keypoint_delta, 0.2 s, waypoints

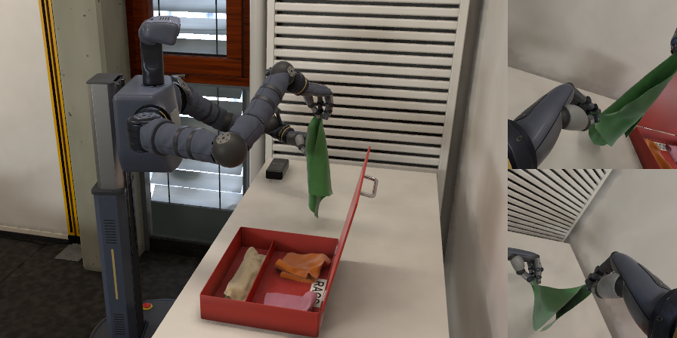R 211 545 1798, 26 95 17, 80 -31 52, 0, tips 13 41 125, 20 51 126, 4 51 126, -13 47 122, -28 49 110. L 202 731 1917, 16 45 -88, -98 17 -9, 0, tips 15 -40 125, 24 -51 126, 4 -48 126, -13 -47 122, -28 -49 109. Base. Camera 1747, 0 38 93, 100 0 0

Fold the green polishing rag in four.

R489504497498500500499501497t504524491i499487495m501494496r500500500l500500500 L500480511494519511494518509t502477490i496513494m501507497r500500500 B500500500
